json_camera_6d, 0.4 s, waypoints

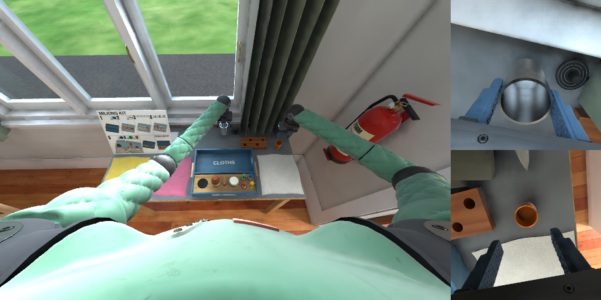R 366 -84 961, 0 53 85, 100 -1 1, 63. L -11 -171 1066, 0 53 85, 100 -1 0, 60. Base. Head 0 57. Camera 902, 0 -53 -85
{"right": {"position": [0.366, -0.084, 0.961], "rotation": [-0.017, -0.848, 0.529, 1.000, -0.013, 0.012], "gripper": 0.063}, "left": {"position": [-0.011, -0.171, 1.066], "rotation": [-0.011, -0.847, 0.532, 1.000, -0.011, 0.003], "gripper": 0.060}, "base": [0.000, 0.000, 0.000], "head": [-0.001, 0.999]}

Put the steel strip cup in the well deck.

{"right": {"position": [0.366, -0.084, 0.961], "rotation": [-0.017, -0.848, 0.529, 1.000, -0.013, 0.012], "gripper": 0.063}, "left": {"position": [-0.015, -0.183, 1.015], "rotation": [0.035, -0.847, 0.531, 0.999, 0.029, -0.020], "gripper": 0.052}, "base": [0.000, 0.000, 0.000], "head": [0.000, 0.999]}
